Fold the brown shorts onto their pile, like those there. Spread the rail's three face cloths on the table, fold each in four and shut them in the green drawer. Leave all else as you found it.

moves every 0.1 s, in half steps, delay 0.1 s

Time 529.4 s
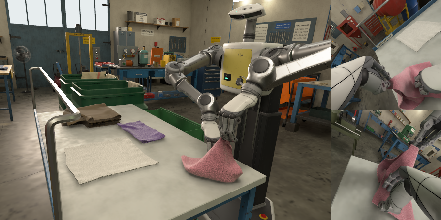C516 R554604447500600494504494400038t514523634i525578635m506577635r489578631e515531552 L558567416507600504586492550000t519449632i528438636m505443634r489446632e660485419

Rm500502501 Lt503471483
Lt503471483
R502500504i500499501 Lt503471483
R502502504m501502501 Lt503471483
R502504501 Lt503471483
Lt503471483
Ri500500499 Lt503471483
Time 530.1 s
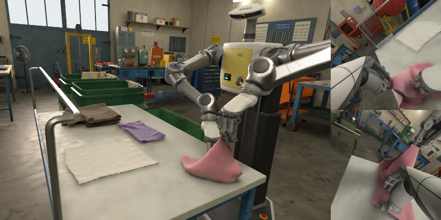C516 R554604447500600494504494400037t514523634i525577636m507577635r489578631e515531552 L558567416507600504586492550000t519449632i528438636m505443634r489446632e660485419

R500504503500500500500m500503501 Lt503471483
Lt503471483
Lt503471483
R500504503t500503500i500498500m500499501r500498500 Lt503471483
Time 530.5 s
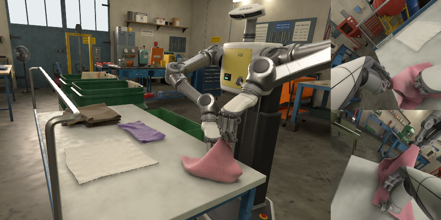C516 R554605447500600494504494400037t514523634i525577635m507577635r489578631e515531552 L558567416507600504586492550000t519449632i528438636m505443634r489446632e660485419

R502504501500500500500t501509499i500497500m500499500r500495500 Lt503471483
R503504500498500499500t502520495i499491498m500496499r500495500 Lt503471483
R501504498498500499500t503531490i499484496m500491498r500495500 Lt503471483
R500504500497500500500t503532487i498481495m500490498r500496500 Lt503471483
R502504501497500500500t502523490i499485495m500491498r500496500 Lt503471483
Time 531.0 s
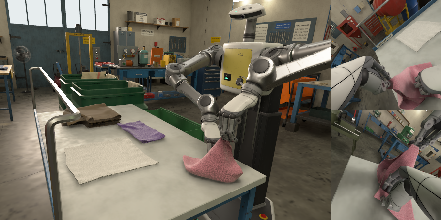C516 R554605446500600492504492400007t518546629i524567633m507571633r489572631e515533553 L558567416507600504586492550000t519449632i528438636m505443634r489446632e660485419

R502506501497500500500t501517492i499486496m500491498r500496500 Lt503471483
R500504500496500499500t501516492r500496500 Lt503471483
R500504500t501518492i498485495m499491498 Lt503471483
R500506500496500499500t501519491i498484494m499491498r500497500 Lt503471483
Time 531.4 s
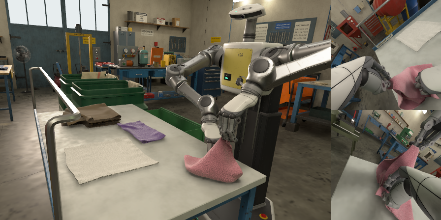C516 R554605445500599489503489401002t519548629i524566634m507568633r489567631e515535554 L558567416507600504586492550000t519449632i528438636m505443634r489446632e660485419

R501506498t501520490i498483494m500491497r500497500 Lt503471483
R500506500t501521490m500491497r500497500 Lt503471483
R500506500t502521489i498482493m500491497 Lt503471483
R501506498t502522489m500490497r500498500 Lt503471483
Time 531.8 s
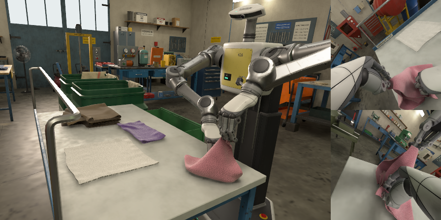C516 R555605445500599487504487401001t519548629i524566634m506566633r489564631e516536554 L558567416507600504586492550000t519449632i528438636m505443634r489446632e660485419

Rt502522489i498481493 Lt503471483
R500504500t502522489 Lt503471483
Rt502523489r500499500 Lt503471483
Rt502523489m499490497r500498500 Lt503471483
Rt502524488i498481492 Lt503471483
R500504503t502524488i498480492 Lt503471483
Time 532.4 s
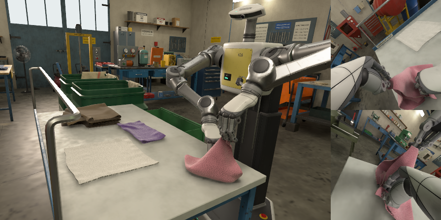C516 R555605444500599487504487401001t518548630i523566635m506565634r489562631e516536553 L558567416507600504586492550000t519449632i528438636m505443634r489446632e660485419

Rt502524488m500490496 Lt503471483
Rt502524488 Lt503471483
Rt502525488i499479492m500489496r500498500 Lt503471483
Rt502525487 Lt503471483
Rt502525487 Lt503471483
Rt502525487 Lt503471483
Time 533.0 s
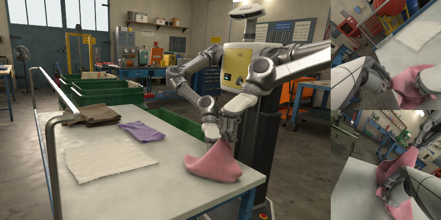C516 R555605444500599487504487401001t518548631i525565635m506565635r489561632e516536553 L558567416507600504586492550000t519449632i528438636m505443634r489446632e660485419

Rt502525487m500488496r500498500 Lt503471483
R500498503t502525487 Lt503471483
R499496504503500500500t503526487i496479491 Lt503471483
R498494506t503526486i496478491 Lt503471483
R497486508506500499500t503526486m499488495r500498499 Lt503471483
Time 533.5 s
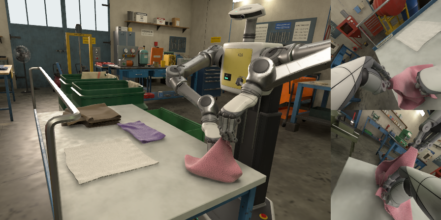C516 R555604445500599488504488401001t518548631i523565635m507565636r489560632e515535553 L558568416507600504586492550000t519449632i528438636m505443634r489446632e660485419

R496478509506500499500t503527486 Lt503471483
R496472509507500500500t503527486 Lt503471483
R496470509507500500500t503527486 Lt503471483
R496470509506500499500t503527485i498477490m500488494 Lt503471483
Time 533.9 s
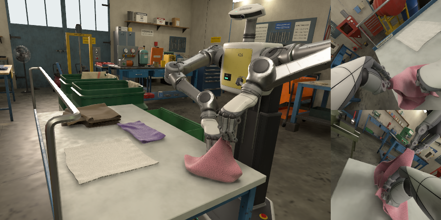C516 R553599446500600493504493400001t518548631i523565636m506564636r489558631e514528552 L558567416507600504586492550000t519449632i528438636m505443634r489446632e660485419

R496472509506500499500t503527485 Lt503471483
R497476508504500501500t503527485 Lt503471483
R500482507504500501500t503527486 Lt503471483
Rt503527486 Lt503471483
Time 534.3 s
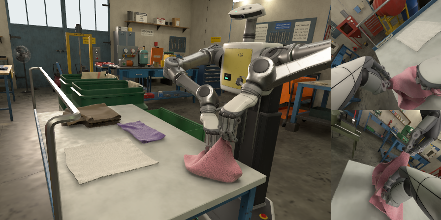C516 R553595448500600496504496400001t518548631i522565636m506564635r489558631e512523552 L558567416507600504586492550000t519449632i528438636m505443634r489446632e660485419

Rt503527486 Lt503471483
Rt503527486 Lt503471483
Rt503527486 Lt503471483
Rt503527486 Lt503471483
R500496503t503527485 Lt503471483
R498490506t503527485r500499500 L502494504t503471483
R494484508500502500500t503527485 L499488504t503471483
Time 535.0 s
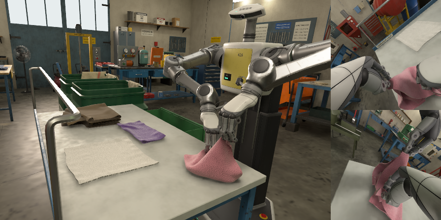C516 R553594448500600497504497400001t518548631i522565636m506564635r489558631e512522552 L558567416507600504586492550000t519449632i528438636m505443634r489446632e660485419

R492478511t503527485e492482504 L499484504t503471483
R491474513500504500500t503527486e491478506 L499484504t503471483
R489472512t503527486e490476507 L499484504t503471483
R489470512500502500500t503527485 L500482503499500502500t503471483
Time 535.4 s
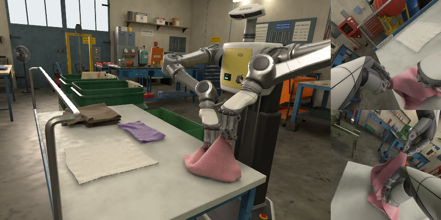C516 R550590450500600497502497400001t518548631i522565636m506564635r489558631e509518554 L557565417507600504586492550000t519449632i528438636m505443634r489446632e661483420

R488468513500502500500t503527485 L500480503t503471483
R485464517502504501500t503527485 L498478503t503471483
R485462517503504500500t503527485 L496478505t503471483
R482460514501504498500t503527485 L496476505499500502500t503471483
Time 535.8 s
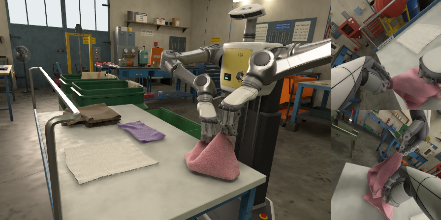C516 R548583452500600497500497400001t518548631i522565636m506564635r489558631e506513556 L557561417506600504586493550000t519449632i528438636m505443634r489446632e661482420

R482460514500504500500t503527486 L496476505t503471483
R479458515t503527486 L495476504t503471483
R481458516502504501500t503527485 L495474504499500502500t503471483
R478456514t503527485e490458510 L493474503t503471483
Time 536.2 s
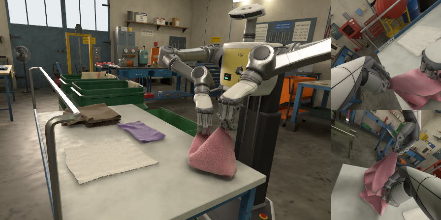C516 R543575455500600498497498400001t518548631i522565636m507564635r489558631e503507560 L556556417505600503586494550000t519449632i528438636m505443634r489446632e662481421

R478454514500504500500t503527485 L493472503t503471483
R475454514500504500500t503527485 L493472503t503471483
R476454512501504498500t503527485 L492472504497500500500t503471483
R475454511503504500500t503527485 L490474503t503471483
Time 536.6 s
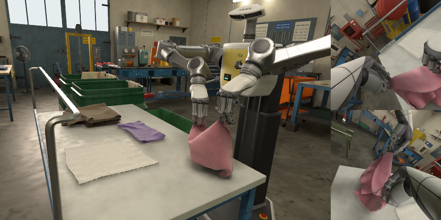C516 R538566457500600498494498400001t518548631i522565636m507564635r489557631e501499564 L554551417505600503586495550000t519449632i528438636m505443634r489446632e661481421

R476454510502504501500t503527485 L490474503499500502500t503471483
R474454508t503527485 L492474501t503471483
R474454508500504500500t503527485 L490474500499500502500t503471483
R473456507t503527485 L489474502t503471483
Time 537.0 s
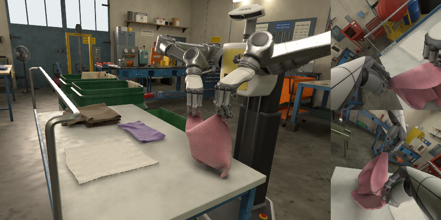C516 R533557458500600499492499400001t518548631i522565636m507564635r489557631e500492567 L552546417504600502586496550000t519449632i528438636m505443634r489446632e660480421

R475458507500504500500t503527485e501468506 L489474502499500502500t503471483
R475458504502504501500t503527485e501466508 L489476502t503471483
R475460504502504501500t503527485e503472502 L490476500499500502500t503471483
R476462502500504500500t503527485e503476502 L490478500t503471483
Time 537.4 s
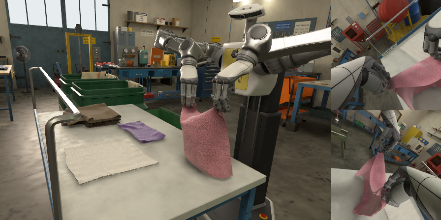C516 R527549459500600499489500401001t518548631i522565636m507564635r489557631e500485569 L549542416503600501586497550000t519449632i528438636m505443634r489446632e659480420

R476462502500504500500t503527485 L489478502499500502500t503471483
R476466502500504500500t503527485 L489480502t503471483
R476466502t503527485 L490480500499500502500t503471483
R479470502502504501500t503527485 L490482500t503471483
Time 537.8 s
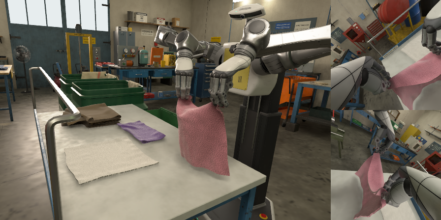C516 R522541459501600500487500401001t518548631i522565636m507564635r489557631e500481570 L546538416502600501586498550000t519449632i528438636m505443634r489446632e657481419

R482472501t503527485 L490482500499500502500t503471483
R483474500499504502500t503527485 L492484501t503471483
R484474501t503527485 L492486501499500502500t503471483
R484478501500504500500t503527485 L493486503t503471483
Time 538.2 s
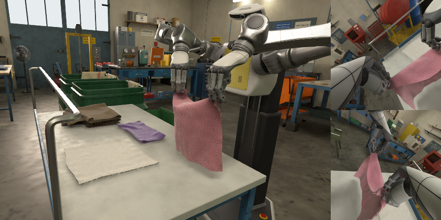C516 R518536458500600500484500401001t518548631i522565636m507564635r489557631e500478571 L544535415501600500586499550000t519449632i528438636m505443634r489446632e655482418

R487480501t503527485 L493488503t503471483
R492484501t503527485 L496490502t503471483
R494490501t503527485 L499494502t503471483
Rt503527485 Lt503471483
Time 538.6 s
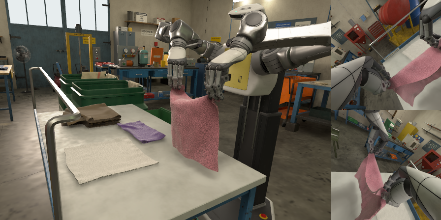C516 R515533458500600500483500401001t518548631i522565636m507564635r489557631e501477571 L543533415501600500586499550000t519449632i528438636m505443634r489446632e654482418

Rt503527485 Lt503471483
Rt503527485 Lt503471483
R502498504t503527485 Lt503471483
Rt503527485 Lt503471483
